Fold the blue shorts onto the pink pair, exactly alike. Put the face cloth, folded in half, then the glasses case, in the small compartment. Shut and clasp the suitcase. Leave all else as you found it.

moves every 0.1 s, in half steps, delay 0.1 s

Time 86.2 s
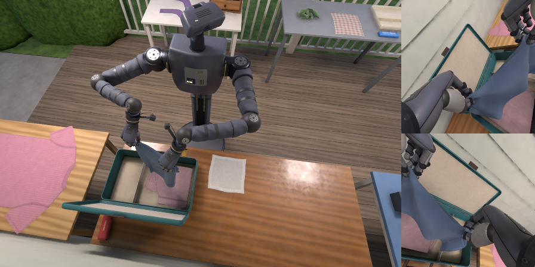C562 R411742359499600497469497405000t516535625i521551626m502547625r488547622l472549610e359710435 L455742331497600498573503569000t516464625i522449626m506449627r487452622l472451609e552700368

R494512453500484500500 L509512477500486500500
R494512455500486500500 L509512477500486500500
R496514455498486500500e508498483 L509514477500486500500
R496514455498486500500e508500483 L509512477498486500500
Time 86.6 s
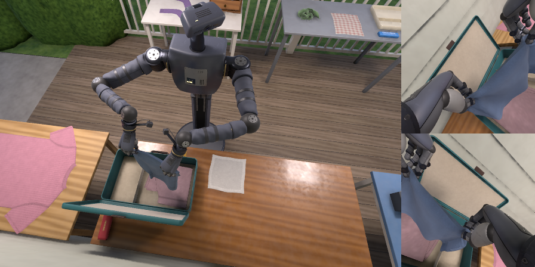C562 R410745348500600498479498402000t516535625i521551626m502547625r488547622l472549610e361712432 L456745326498600498565503576000t516464625i522449626m506449627r487452622l472451609e551702368

R494514455498486500500 L509514479498486500500
R496516455500484500500 L507516479500486500500
R496516455500484500500 L507516479500486500500
R496518453498486500500 L507516477500486498500
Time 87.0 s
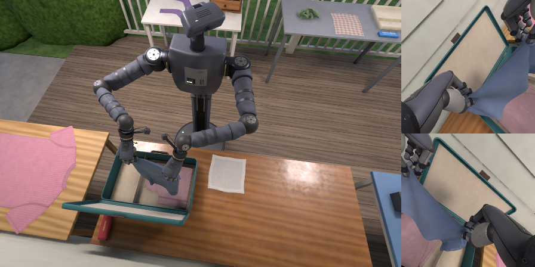C562 R409748339500600498490498401000t516535625i521551626m502547625r488547622l472549610e363713428 L458748321498600498557503582000t516464625i522449626m506449627r487452622l472451609e550703368

R496518455498488502500 L507518479500486500500e486500498
R496520457500488502500 L507520479500486500500
R498520457500488500500 L507520479498488500500
R498520455498488500500 L505522480498488500500
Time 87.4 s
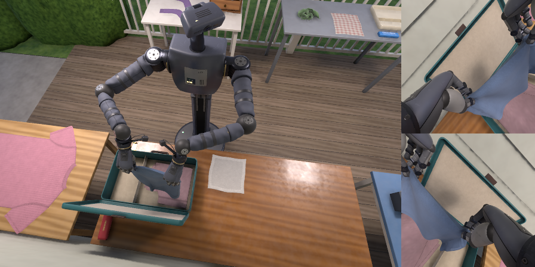C562 R409753329500600498500498400000t516535625i521551626m502547625r488547622l472549610e366715423 L459752316498600498548503588000t516464625i522449626m506449627r487452622l472451609e547704368

R498522457498488500500 L505522480500488500500
R498524457500488500500 L505522478500490500500
R497524459500488500500 L505524476500490500500
R497526459 L505528475500492500500
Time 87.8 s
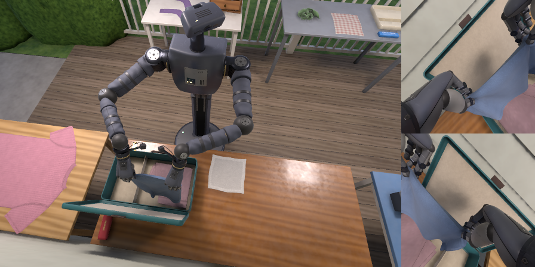C562 R409758319501600498509498400000t516535625i521551626m502547625r488547622l472549610e371717417 L460757311498600497540503592000t516464625i522449626m506449627r487452622l472451609e545707368

R499528462498496502500 L504528472
R499530464 L504530468
R499530466 L505532466
R498530467 L505530466
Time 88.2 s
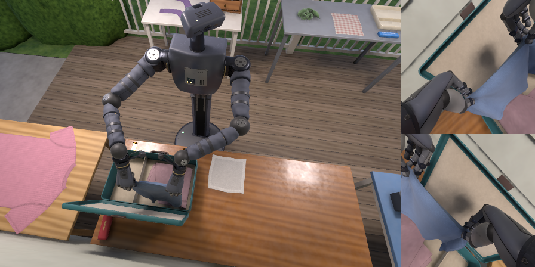C562 R409764311500600497513497401000t516535625i521551626m502547625r488547622l472549610e377720411 L460764305498600498537503593000t516464625i522449626m506449627r487452622l472451609e541710368

R500528472 L504526468
R499524480 L504522474
R498518486 L502518482
R497508494 L503508490
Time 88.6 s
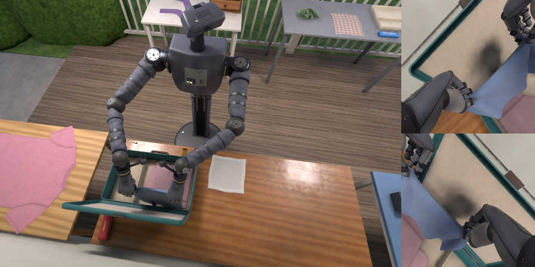C562 R409770305500600497513497401000t516535625i521551626m502547625r488547622l472549610e382722407 L461770298498600498537503593000t516464625i522449626m506449627r487452622l472451609e536713370

R498500498
hold
hold
L502498500
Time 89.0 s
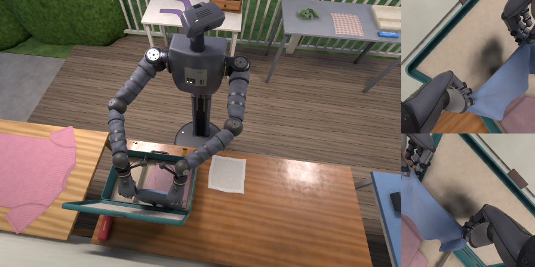C562 R409771303500600497513497401000t516535625i521551626m502547625r488547622l472549610e384722406 L461771297498600497537503593000t516464625i522449626m506449627r487452622l472451609e534714370

hold
hold
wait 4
R496506499e500496498 L502506498
R496516497e502498498 L501514496
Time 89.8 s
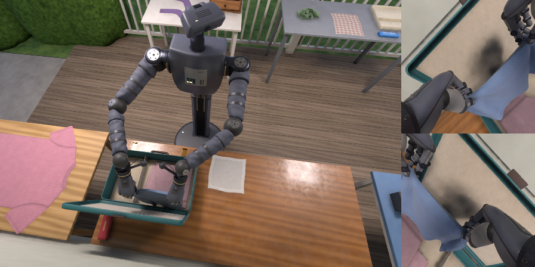C562 R409771303500600497513497401000t516535625i521551626m502547625r488547622l472549610e384722406 L461771297498600497537503593000t516464625i522449626m506449627r487452622l472451609e534714370

R497524495 L501524496
R496528497 L502530498
R499530508 L503530506
R499530520 L504530519
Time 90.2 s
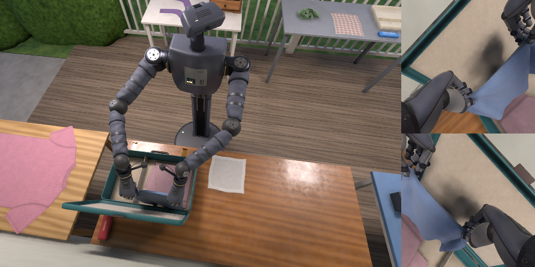C562 R409776303500600497513497401000t516535625i521551626m502547625r488547622l472549610e385723405 L460776296498600497537503593000t516464625i522449626m506449627r487452622l472451609e532716371

R500530530 L506530529e522508499
R501528536 L507528535
R503528537 L507526535
R501528534 L507528535
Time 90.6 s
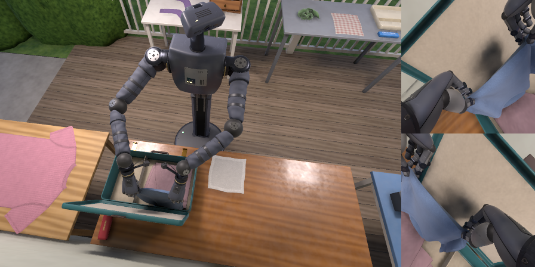C562 R410783308500600497513497401000t516535625i521551626m502547625r488547622l472549610e382727409 L461783301498600497537503593000t516464625i522449626m506449627r487452622l472451609e536719371

R502528533 L506530533
R502528531 L506530531
R502528531 L506530529
R500528530 L506530531
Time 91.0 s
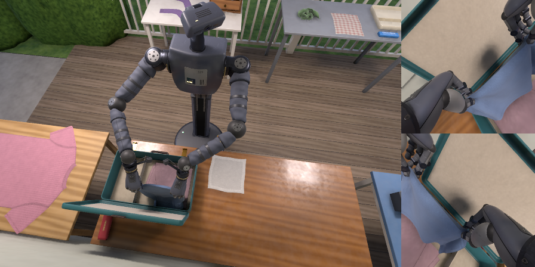C562 R410789315500600497513497401000t516535625i521551626m502547625r488547622l472549610e379730415 L462789308498600497537503593000t516464625i522449626m506449627r487452622l472451609e540722372

R500528530 L506528531
R502530531 L506528531
R502528531 L506530531
R502528533 L506530531
